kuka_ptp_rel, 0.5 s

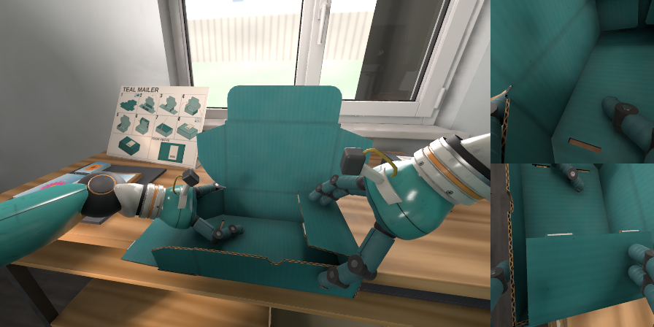R joints 27 20 -15 120 42 -93 42, 429 -76 857, 31 50 -81, 95 -10 30, 113, tips 0 -66 145, 12 64 147, -12 65 146. L joints 27 34 -26 90 88 -41 14, 514 82 806, 43 -81 -40, -90 -33 -29, 52, tips 0 38 144, 12 -33 147, -12 -28 147. Torso joints 477. Base. Head 8 24. Camera 198 13 1065, 91 13 -40, 14 -99 0

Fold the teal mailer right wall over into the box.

R: PTP_REL {A1 12.45, A2 14.72, A3 -15.42, A4 -3.71, A5 15.71, A6 -3.76, A7 -15.04}
R: GRIP(108.0)
R: SET_middle({middle_x 0.0, middle_y -3.0, middle_z 0.7})
L: PTP_REL {A1 -0.11, A2 -0.10, A3 -0.01, A4 -0.25, A5 0.20, A6 -0.03, A7 -0.30}
L: GRIP(52.6)
